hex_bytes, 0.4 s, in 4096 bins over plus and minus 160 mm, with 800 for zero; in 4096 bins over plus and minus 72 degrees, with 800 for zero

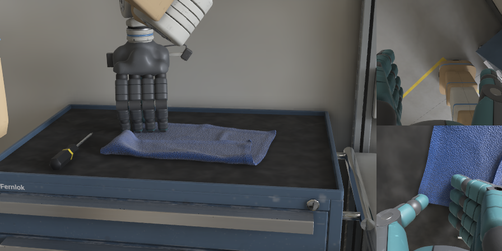R -112 378 1186, 0 100 -4, 2 -4 -100, 42, tips 0 -35 180, 43 32 184, 14 32 184, -14 32 184, -43 32 184. L -933 309 862, 0 100 0, 82 0 57, 156, tips 0 97 180, 43 -93 183, 14 -93 183, -14 -93 183, -43 -93 183. Camera 407, -1 32 95, 100 3 0

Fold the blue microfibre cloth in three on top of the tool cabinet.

7FE7FA7D5800800800BA58008008008008008008008008008008008008008008007FF8007FF800800800000800800800800800800800800800800800800800800800
